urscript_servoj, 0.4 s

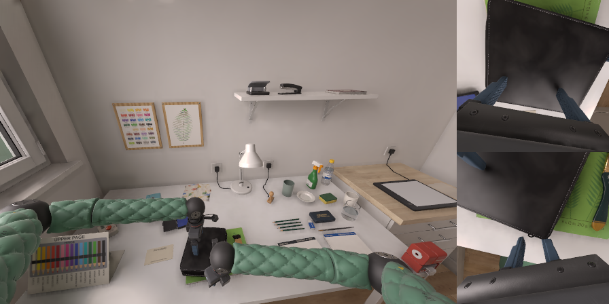R joints 55 23 -91 119 44 -85 55, 510 105 42, 15 13 -98, 65 -76 0, 32. L joints 67 53 -92 116 69 -78 -19, 634 225 79, -1 0 -100, -100 -10 1, 100. Torso joints 739. Base. Camera 151 14 791, 89 13 -43, 14 -99 0
servoj([0.9518, 0.4080, -1.5938, 2.0735, 0.7715, -1.4906, 0.9559]) # right
rq_move(180) # right
servoj([1.1707, 0.9250, -1.6098, 2.0221, 1.1963, -1.3597, -0.3303]) # left
rq_move(22) # left
set_torso([0.739])
set_base([0.000, 0.000, 0.0000])

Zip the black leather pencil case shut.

servoj([0.8824, 0.3307, -1.5402, 2.0449, 0.6902, -1.6310, 1.3226]) # right
rq_move(181) # right
servoj([1.1585, 0.9198, -1.6168, 2.0156, 1.1744, -1.3472, -0.3130]) # left
set_torso([0.738])
set_base([0.000, 0.000, 0.0004])
